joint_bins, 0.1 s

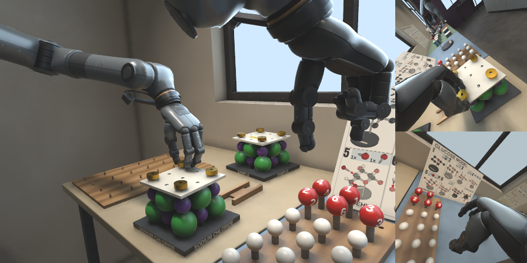R joints 47 111 -71 133 46 -48 86, 502 -400 244, 0 0 -100, 92 -40 0, 40, tips 17 8 124, 27 84 125, 6 44 75, -13 40 67. L joints 62 45 -75 103 83 -45 -18, 516 -24 129, -1 2 -100, -12 99 2, 27, tips 18 -25 123, 26 -69 125, 6 -69 125, -13 -41 62. Torso joints 734. Base. Camera 174 -570 329, 57 80 -20, 80 -59 -8

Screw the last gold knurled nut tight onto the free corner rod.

128 128 128 128 128 128 128 105 128 128 128 128 128 128 128 128 128 128 128 128 116 127 132 137 86 121 180 46 128 128 128 128 128 128 128 128 128 128 128 128 128 128 128 128
